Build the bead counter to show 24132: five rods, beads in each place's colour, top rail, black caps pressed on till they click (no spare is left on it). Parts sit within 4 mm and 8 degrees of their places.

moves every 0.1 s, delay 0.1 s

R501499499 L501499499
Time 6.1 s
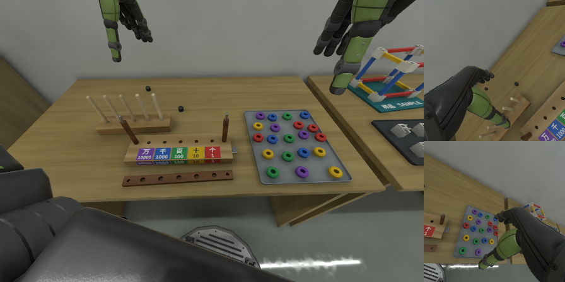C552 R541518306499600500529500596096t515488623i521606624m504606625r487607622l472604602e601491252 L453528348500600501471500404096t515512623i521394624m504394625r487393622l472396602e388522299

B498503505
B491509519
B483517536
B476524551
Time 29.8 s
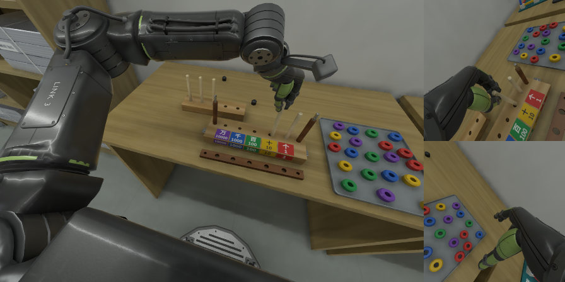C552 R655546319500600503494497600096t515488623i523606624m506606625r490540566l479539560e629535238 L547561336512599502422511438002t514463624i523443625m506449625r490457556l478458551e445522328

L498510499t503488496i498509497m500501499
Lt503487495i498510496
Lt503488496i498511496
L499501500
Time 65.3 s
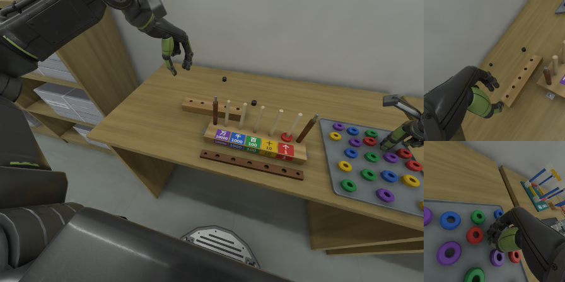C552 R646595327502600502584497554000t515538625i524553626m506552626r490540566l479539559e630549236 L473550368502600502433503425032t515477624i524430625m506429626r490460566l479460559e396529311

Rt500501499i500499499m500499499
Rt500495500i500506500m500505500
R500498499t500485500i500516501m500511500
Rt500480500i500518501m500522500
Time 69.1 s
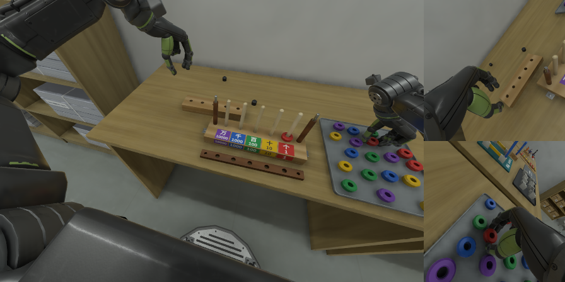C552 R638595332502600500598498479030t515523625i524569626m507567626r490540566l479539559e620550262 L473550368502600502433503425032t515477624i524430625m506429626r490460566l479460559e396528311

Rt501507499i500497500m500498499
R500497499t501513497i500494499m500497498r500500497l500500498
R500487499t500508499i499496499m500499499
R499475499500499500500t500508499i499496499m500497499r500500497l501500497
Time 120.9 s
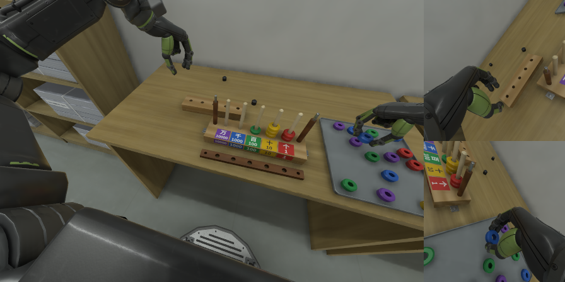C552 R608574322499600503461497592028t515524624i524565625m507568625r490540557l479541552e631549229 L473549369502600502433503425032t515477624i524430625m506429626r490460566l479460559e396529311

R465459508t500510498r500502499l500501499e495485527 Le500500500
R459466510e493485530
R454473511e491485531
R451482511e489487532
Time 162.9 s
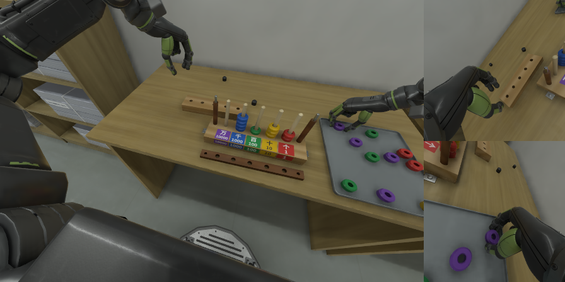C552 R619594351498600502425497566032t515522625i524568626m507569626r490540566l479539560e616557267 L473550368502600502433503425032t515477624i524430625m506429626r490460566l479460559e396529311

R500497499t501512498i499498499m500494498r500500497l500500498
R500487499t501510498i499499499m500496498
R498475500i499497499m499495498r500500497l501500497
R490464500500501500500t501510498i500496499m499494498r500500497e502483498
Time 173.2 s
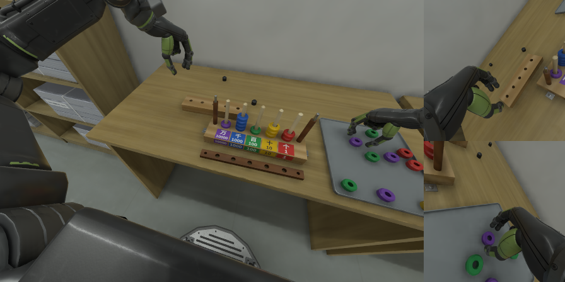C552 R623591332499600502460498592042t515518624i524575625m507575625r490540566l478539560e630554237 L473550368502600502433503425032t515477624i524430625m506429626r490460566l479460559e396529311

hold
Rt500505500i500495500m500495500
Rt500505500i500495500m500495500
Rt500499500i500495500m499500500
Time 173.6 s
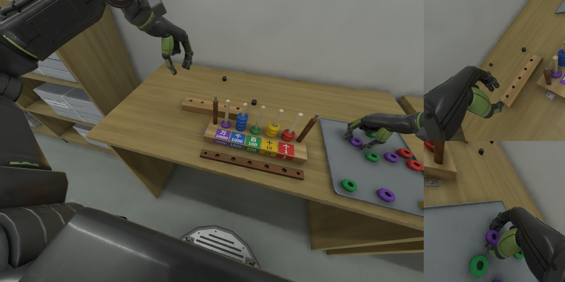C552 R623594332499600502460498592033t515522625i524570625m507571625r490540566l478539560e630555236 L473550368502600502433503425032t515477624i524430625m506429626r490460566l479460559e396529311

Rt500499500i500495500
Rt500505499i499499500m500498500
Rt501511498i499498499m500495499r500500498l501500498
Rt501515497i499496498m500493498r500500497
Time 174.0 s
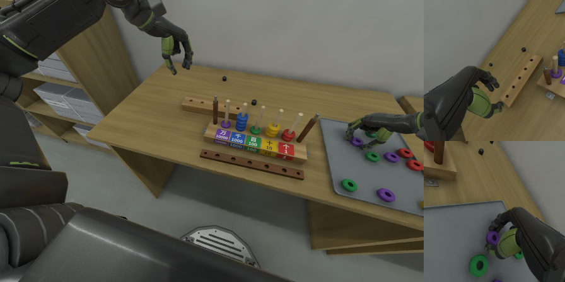C552 R623594332499600502460498592030t515522625i524565626m506570625r490540566l478539560e630555236 L473550368502600502433503425032t515477624i524430625m506429626r490460566l479460559e396529311

Rt501512497i499494498r500500497l501500497
Rt501512497m500492497r500500497
Rr500500497l501500498
Rr500500497l500500498
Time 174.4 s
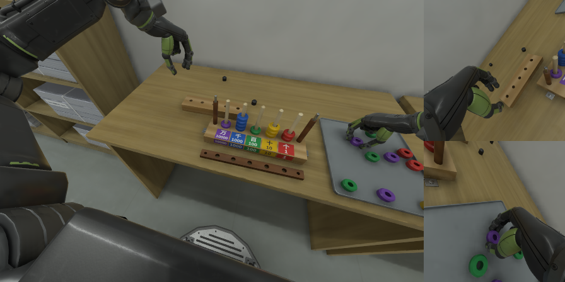C552 R623594332499600502460498592027t515525624i523565625m506569625r490540562l479539557e630555236 L473550368502600502433503425032t515477624i524430625m506429626r490460566l479460559e396529311

Rt500513497r500500497l500500498
R500497499i499494499l500500498
R500486499t500514497r500501497l500501498
R498473500l500501498
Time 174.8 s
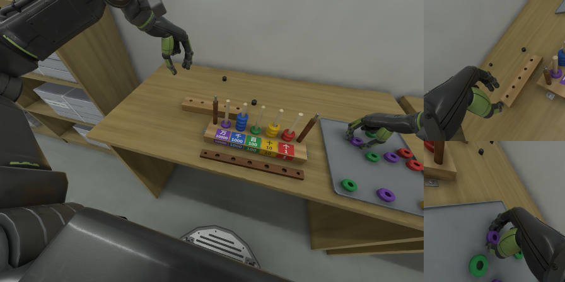C552 R623594332499600502460498592027t515525624i523565625m506569625r490540559l479539554e630555236 L473550368502600502433503425032t515477624i524430625m506429626r490460566l479460559e396529311

R489462501
R478458503500501500500
R466462505m500492498r499501499l500501499e499485509
R456469505500501500500e498486511
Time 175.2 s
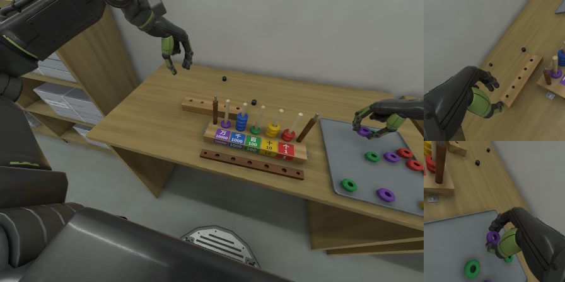C552 R618579333499600502461497592027t515525624i523565625m506569625r490541557l479540552e629552239 L473550368502600502433503425032t515477624i524430625m506429626r490460566l479460559e396529311

R452472506500501500500e496490515
R451473506500501500500r500502499e494492520
R452474506500502500500
R452475506500502501500
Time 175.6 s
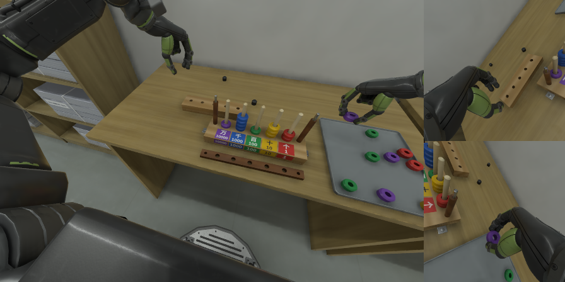C552 R598567335499600502462498593027t514525624i523565625m506569625r490542556l478541551e628546245 L474549368502600502433503426032t515477624i524430625m506429626r490460566l479460559e396529311

R450476506
R449478506501501500500
R449481506501502500500
R448484506500502500500e481484530
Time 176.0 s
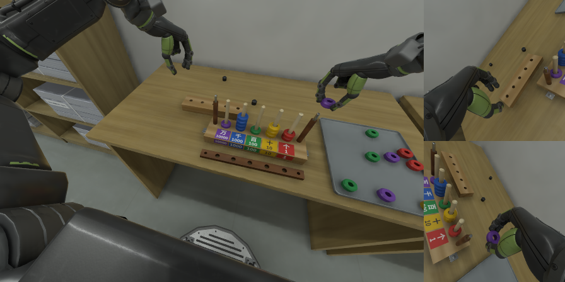C552 R577557338499600502464497593027t514525624i523565625m506569625r490543555l478541551e623542257 L474549368502600502433503425032t515477624i524430625m506429626r490460566l479460559e396529311

R448487506500502500500e479482529
R447489506e476486530
R446493505500501501500e473488530
R446495506500502501500e470489530
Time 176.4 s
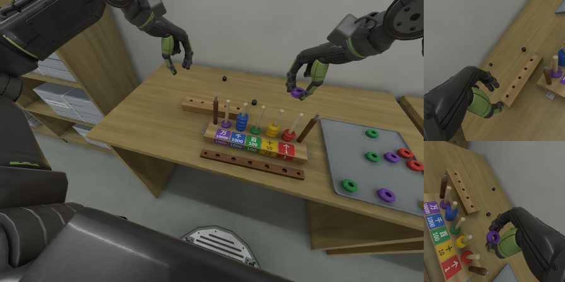C552 R554552341499600502467498594027t514525624i523565625m506569625r490543555l478541551e614535270 L474550368502600502433503425032t515477624i524430625m506429626r490460566l479460559e397529311

R447497506
R447498505501501500500
R448499505501501500500
R451499505
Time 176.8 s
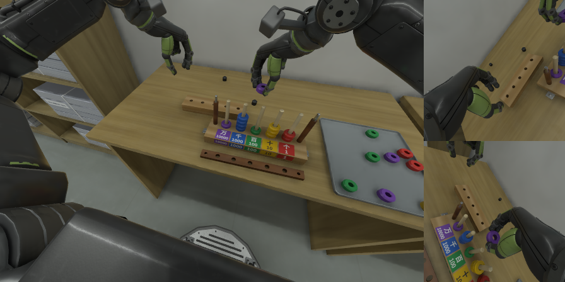C552 R530551344499600502469498595027t514525624i523565625m506569625r490543555l478541551e599530283 L474550368502600502433503425032t515477624i524430625m506429626r490460566l479460559e397529311

R462499504
R474499502
R487499500
hold
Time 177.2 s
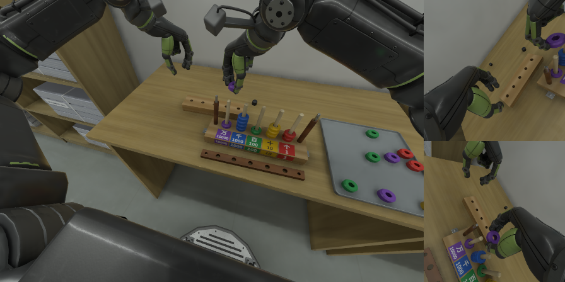C552 R513551347499600502470498595027t514525624i523565625m506569625r490543555l478541551e586528291 L474550368502600502433503425032t515477624i524430625m506429626r490460566l479460559e397529311

hold
hold
R500499499500501500500
Rt501514497m499491497
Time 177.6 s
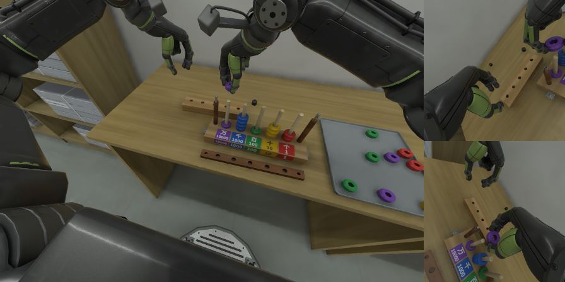C552 R512551347499600503470497595027t514525624i523565625m506569625r490543555l478541551e585528291 L474550368502600502433503426032t515477624i524430625m506429626r490460566l479460559e397529311

R500503498501500500500e501498499
R499510497
R498515497501499500500
R498518498501499500500
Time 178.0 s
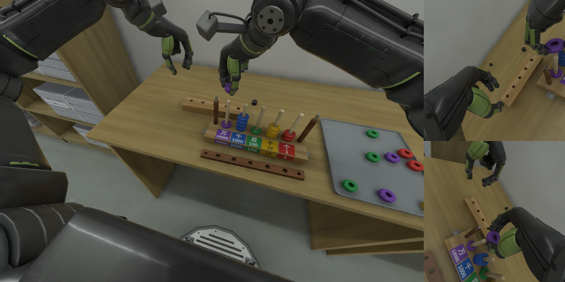C552 R511553347499600503470497595026t515525624i523565625m505569625r490543555l478541551e586528291 L474550368502600502433503425032t515477624i524430625m506429626r490460566l479460559e397529311

R499519499501500500500
R500520498
R501522498
R501528498
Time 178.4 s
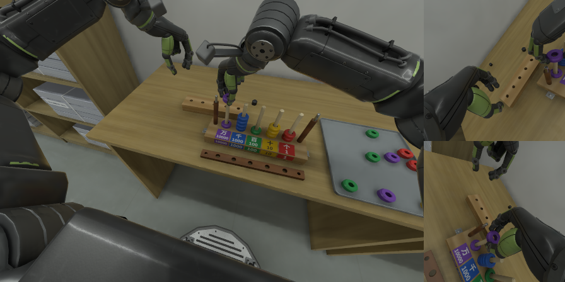C552 R510562346500600504470496595026t515525624i523564625m505569625r490543555l478541551e587533291 L474550368502600502433503425032t515477624i524430625m506429626r490460566l479460559e397529311

R500532498
R500533499
R501530499e502513500
R501524498e501511500
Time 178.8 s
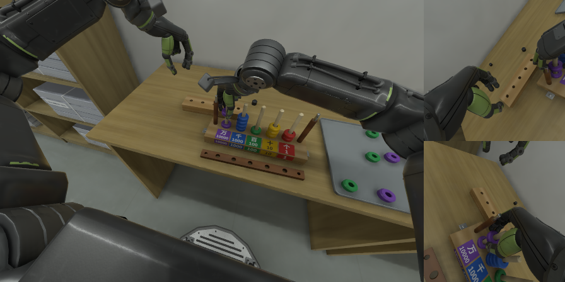C552 R510576346500600504470496595026t515525624i523564625m505569625r490543555l478541551e588541292 L474550368502600502433503425032t515477624i524430625m506429626r490460566l479460559e397529311

R500515498t500507498i500498499m500496498e501510500
R500507498t500499500i500499500m500499500e500504500
Rt500498500i500502500m500502500e499500500 Le499499499
Rt500496500i500504500m500504500
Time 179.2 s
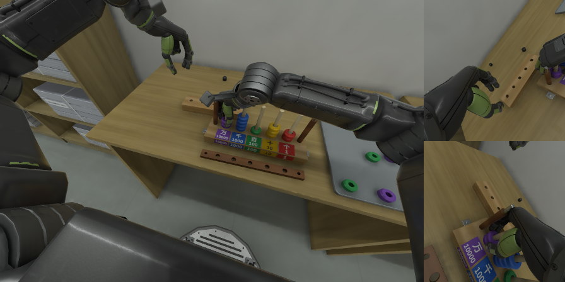C552 R510583346499600504470496595028t514524624i523565625m505569625r490543555l478541551e589544291 L474549368502600502433503425032t515477624i524430625m506429626r490460566l479460559e397528311

Rt500494500i500510500m500507500r500499502l500499502
Rt500495500i500510500m501505500r500496503l500499504
Rt501498500i500509500m501501500r500499505l500499503
R500493499r500499503l501498503
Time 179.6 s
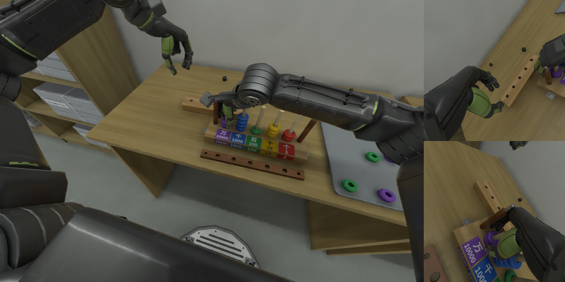C552 R510583346499600504470496595041t514519624i523574625m506576625r490541557l478541553e589544292 L474550368502600502433503425032t515477624i524430625m506429626r490460566l479460559e397528311

R500482499r500501505l501498503
R501468499i501500500l501499503
R501458499i501497500r500501503
R501451500t500505500i500496500m500496500r500499503l500501502
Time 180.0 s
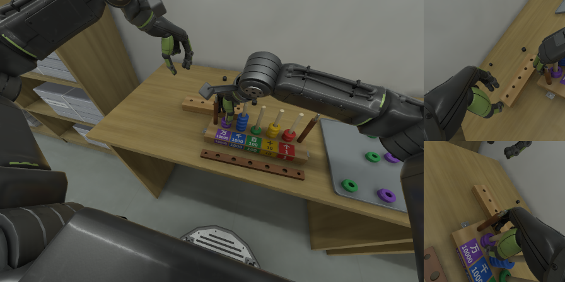C552 R510576346499600504470496595043t515518624i524578625m506575625r490541563l479538557e588541292 L474550368502600502433503425032t515477624i524430625m506429626r490460566l479460559e397528311

R502449500i500495500
R510454498i500495500e501474494
R525464495500501500500t499500500i499500500
R539477492500502500500t500505499i499499500m500497499r500500499 L506498494t500503500i500497500m500497500
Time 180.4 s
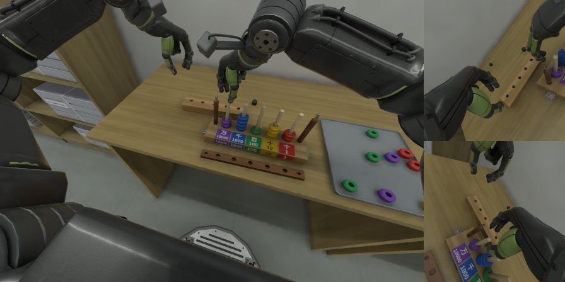C552 R512555346500600504470496595034t515523624i524573625m506571625r490540566l478539559e587529290 L474550368502600502433503425032t515477624i524430625m506429626r490460566l479460559e397528311

R547489490500502500500t500499500m500499500r499500500 L514498485501498500500
R551497490500502500500t500503500i500497500m500498500r500500499 L522499476501497500500
R551499490500502500500t500498500i501498500m500501500r500500501 L530499467500495500500
R550499489500502500500t500499500m500501500 L534501462500494500500
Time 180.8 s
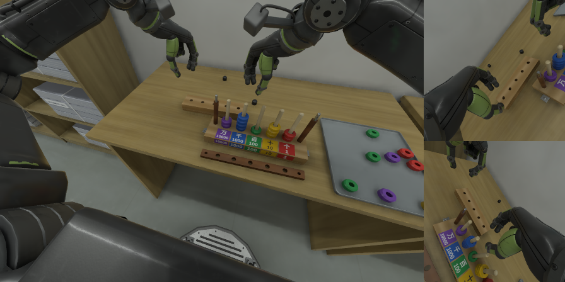C552 R531549343500600505473495596031t515524624i523572625m506569625r490540566l478539559e601529282 L479549363502600503435504424037t515479624i524427625m506427626r490460566l479460559e398527311

R550499489499503500500e530506471 L536503460501493499500e516485507
R550500490499503500500e527505470 L535507460501491499500e520483509
R550499490500503500500 L535512461501491499500e526485512
R551499489500503499500 L534517463501491499500e532487514
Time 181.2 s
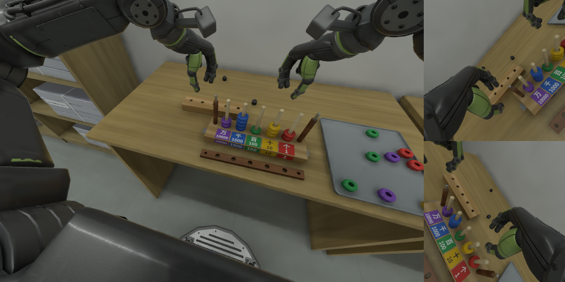C552 R552549338499600504476496597032t515524624i524570625m506570625r490540566l478539559e614533270 L494552346502600505444505417038t515479624i524427625m506426626r490460566l479460559e404521315

R551499489499503499500 L533521464500490499500e538486514
R550499490499503500500 L531525465500490499500
R550499490500503500500 L529528467501491500500
R549498490500502500500 L527532468501491500500
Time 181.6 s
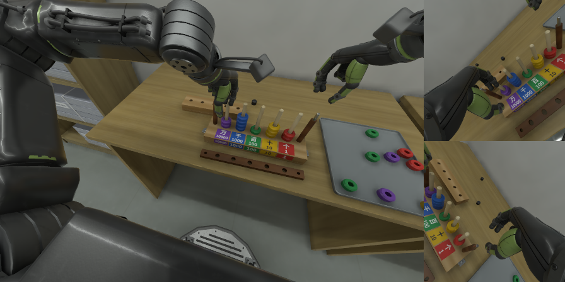C552 R575549334500600504481496598032t515524624i524570625m506570625r490540566l478539559e623536256 L508561331503600506457507410038t515480624i524427625m506426626r490460566l479460559e420515321

R549499490499502500500 L526534469501491499500
R548499490499502500500 L525534471500492499500
R547499490500502499500 L524533472500493499500e557507504
R539498491500502499500 L521528476501495499500e551507500
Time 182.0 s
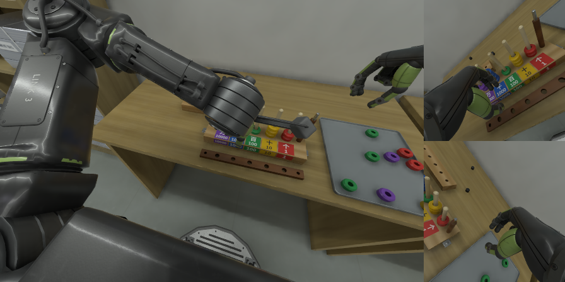C552 R596549330499600503484497599032t515524624i524570625m506570625r490540566l478539559e627539245 L520576318502600508469508405038t515480624i524427625m506426626r490460566l479460559e444516326

R529498493 L515521481501497499500
R517498496 L508513488500498500500
R505499499
L499500499
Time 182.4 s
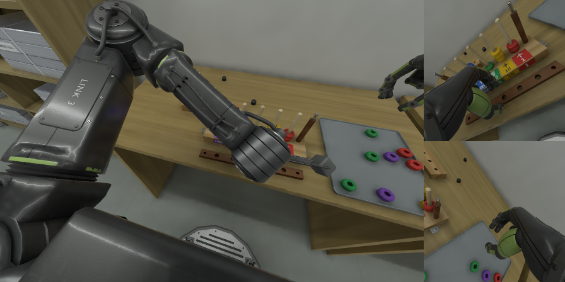C552 R610549327499600503486496599032t515524624i524570625m506570625r490540566l478539559e629540239 L527586310502600510474510404038t515480624i524427625m506426626r490460566l479460559e461519326

hold
hold
L499506500
L498513501
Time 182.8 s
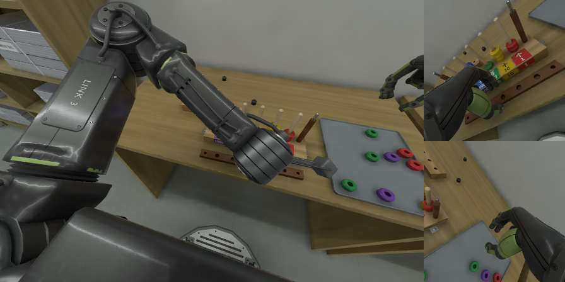C552 R610549327500600503486497599032t515524624i524570625m506570625r490540566l478539559e629540239 L527586310502600509474509404038t515480624i524427625m506426626r490460566l479460559e462519326

L498517501
L498517501500500499500
L498515500
L499510499
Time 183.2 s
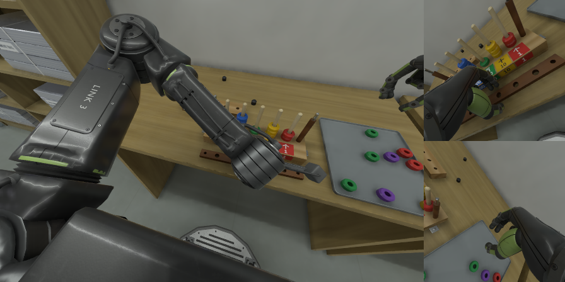C552 R610549327500600503486497599032t515524624i524570625m506570625r490540566l478539559e629540239 L527593311502600509475509404038t515480624i524427625m506426626r490460566l479460559e463524327

L499505499
L499502499
hold
hold
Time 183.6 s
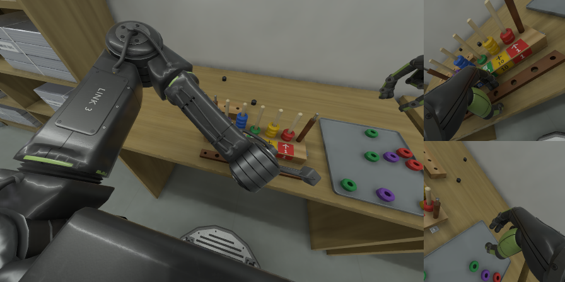C552 R611549327500600503486497599032t515524624i524570625m506570625r490540566l478539559e629540239 L527596311503600509475509404038t514479624i524427625m506426626r490460566l479460559e464526328

L499500500t501496501i500505500m500506500
L499499501
Lt501495500i500505500m500506500
Lt500493500i500505500m500506500
L499499500i500505500m500506500
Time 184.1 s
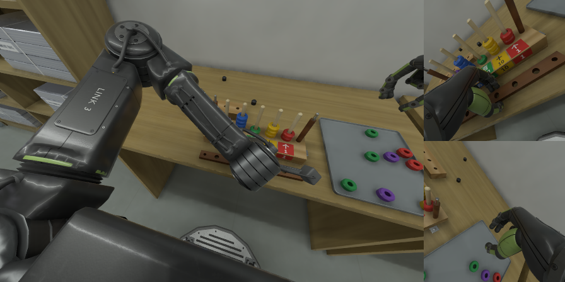C552 R611549327500600503486497599032t515524624i524570625m506570625r490540566l478539559e629540239 L527596311502600509475509404029t515476625i524432625m506433626r490460566l479460559e463526328

Lt500497500i499505500m500501500
Lt500495499i499501500m500503499
Lt501489497i499503499m500505498r500500498l500500499
Lt501484496i499506498m500508497r500500497l500500497
Lt501484496i499507498
L499497500t501485496r500500497l501500498
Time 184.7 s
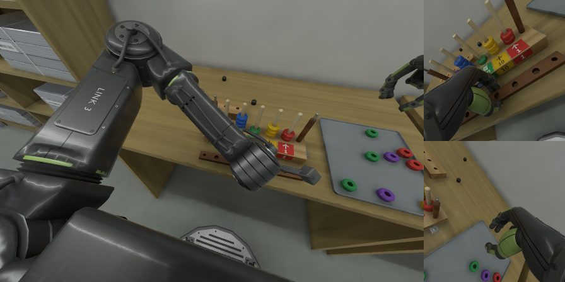C552 R610549327500600503486497599032t515524624i524570625m506570625r490540566l478539559e629540239 L527596311502600509475509404024t515473625i524434626m506435626r491460565l479460558e463526328

L499487500m500508497r500500497l501499498e498490497
L500475501l500500498e494482496
L501463506r499500497l500500498e488479495
L503455513e482478495
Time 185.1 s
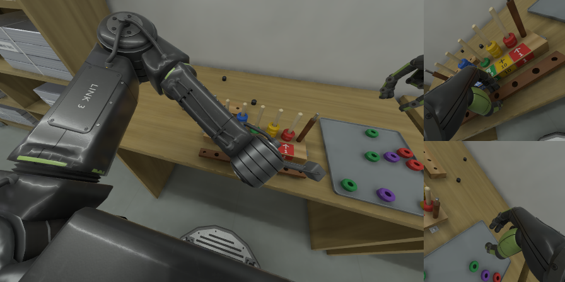C552 R610549327500600503486497599032t515524624i524570625m506570625r490540566l478539559e629540239 L527590311503600509475510404023t515473625i524435626m506435626r491460561l479460555e462522327

L504453519500501500500r500499497l500499498e480479495
L505453524e481482495
L506454527500501500500e484485495
L507457528500502500500r500499498l500499498e488488495
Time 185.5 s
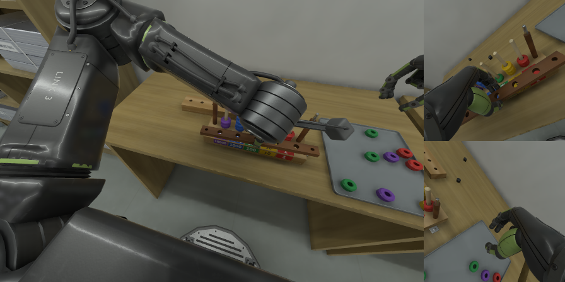C552 R610549327500600504486496599032t515524624i524570625m506570625r490540566l478539559e629540239 L529571319502600509474509404023t515473625i524435626m507435626r490459558l479459553e454513325

L508463531e493492496
L508470534e497497498
L507482531r499499499
L506492524501501499500
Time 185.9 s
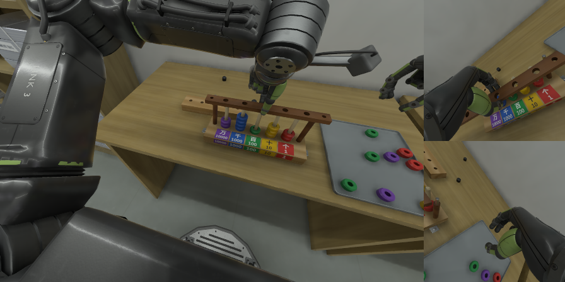C552 R611549327500600503486497599032t515524624i524570625m506570625r490540566l478539559e629540239 L533555333502600508472508404023t515473625i524435626m507435626r490458556l478458551e450509323

L503498512
hold
hold
L498499499
